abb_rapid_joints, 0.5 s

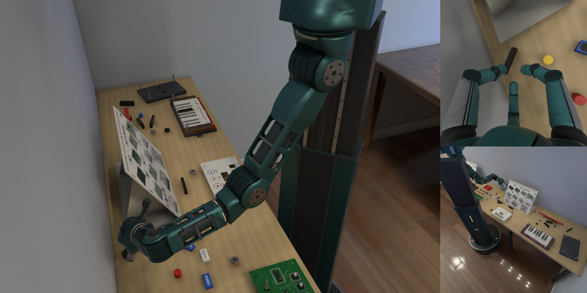R joints 32 28 55 -72 -76 -101, 375 -401 79, -32 -44 -84, 11 86 -50, 31, tips 0 -24 153, 20 12 152, -21 12 153. Torso joints 756. Base. Camera 917 199 954, -71 -40 -58, -47 88 -3
MoveAbsJ [32.3,27.8,54.9,-72.5,-75.7,-100.7], vmax, fine, tool0;
g_MoveTo 31.0;
Set_thumb [0.0,-23.9,152.7];
Set_index [20.4,11.8,152.5];
Set_middle [-20.8,12.0,152.7];
Set_torso [756.0];
Set_base [0.0,0.0,0.0];

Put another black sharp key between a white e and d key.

MoveAbsJ [33.9,28.2,53.3,-71.9,-74.0,-99.5], vmax, fine, tool0;
g_MoveTo 30.7;
Set_thumb [0.0,-23.7,152.8];
Set_index [20.3,12.0,152.4];
Set_middle [-21.0,12.0,152.8];
